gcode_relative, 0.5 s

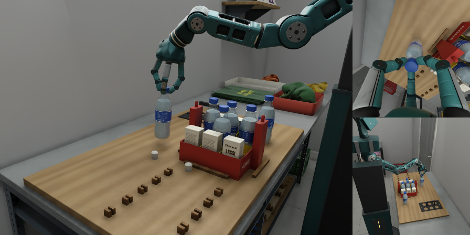R 320 -582 230, 8 -15 -98, 5 99 -15, 22, tips 0 -18 151, 18 11 151, -16 9 151. Base. Camera 1046 -82 434, -80 -50 -32, -54 84 3

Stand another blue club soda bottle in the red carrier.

G91 G1 X-6.1 Y53.2 Z104.9 A0.5 B0.5 C-0.3 S19.8
